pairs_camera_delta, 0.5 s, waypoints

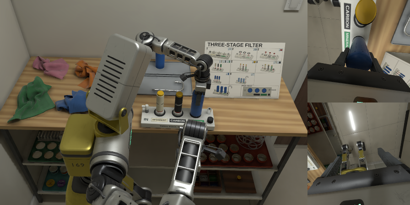R 111 232 954, -1 72 69, -1 69 -72, 110. L 213 -19 1395, -1 72 69, 16 -68 71, 56. Base. Camera 1938, 1 -72 -69

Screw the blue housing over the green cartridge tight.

R: position x=+0 y=+0 z=+0 | L: position x=-2 y=+0 z=-1 rotation rx=-0.1 ry=-5.7 rz=-5.7 grip=+10 | base forward=+0 left=+0 turn_left=+0.0
